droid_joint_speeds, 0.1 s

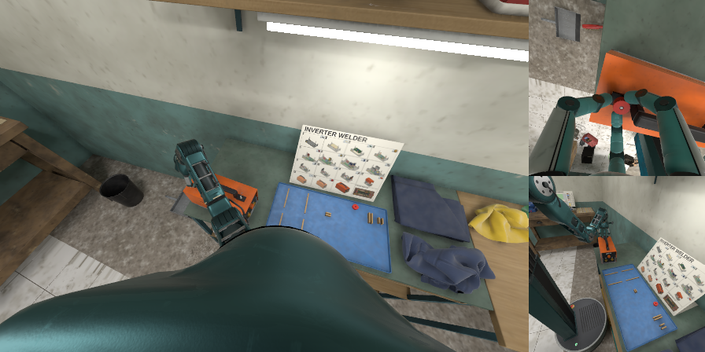R joints -43 32 86 15 -81 159, 438 380 146, -1 0 -100, -40 -92 0, 24, tips 0 -17 150, 19 11 151, -19 11 152. Torso joints 743. Base. Camera 97 13 804, 53 10 -84, 19 -98 0

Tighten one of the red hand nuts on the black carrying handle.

[0.19, 0.24, -0.45, 1.12, -0.71, -1.86, 0.77, 0.000, 0.000, 0.000, 0.000, 0.000, 0.000, 0.000, 0.000, 0.000, 0.000, 0.000, 0.000, 0.00]
